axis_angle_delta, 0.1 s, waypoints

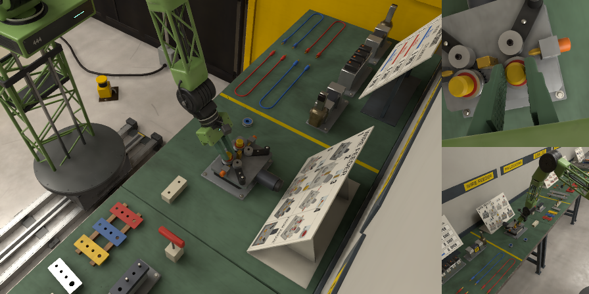R 965 -47 92, 53 -5 -85, -9 -100 0, 22. Base. Camera 1310 -700 1040, -32 55 -77, 86 51 1

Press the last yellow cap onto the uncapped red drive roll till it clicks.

position: 0.0 0.0 0.1; rotation: 0.21 0.82 -0.53 0.6; gripper: 0.0
base: 0.0 0.1 0.0
